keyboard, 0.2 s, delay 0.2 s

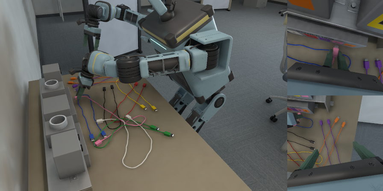R -326 472 1307, -21 96 -20, -69 0 72, 110. L -349 637 1012, -42 89 -18, -41 0 91, 16. Base. Camera 680, 0 53 85, 100 0 0

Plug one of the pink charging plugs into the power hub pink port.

L> a7 s3 x9
